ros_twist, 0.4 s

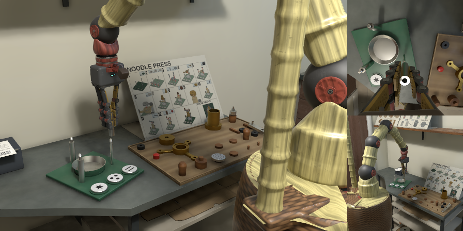R 576 319 967, -1 -1 -100, 36 -93 1, 16. Base. Camera -429 566 1372, 85 -39 -35, -41 -91 1

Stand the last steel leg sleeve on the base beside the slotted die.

twist: {linear: {x: -0.001, y: 0.008, z: -0.007}, angular: {x: 0.00, y: 0.00, z: 0.00}}
gripper: {position: 0.000}
cmd_vel: {linear: {x: 0.000, y: 0.000}, angular: {z: 0.000}}
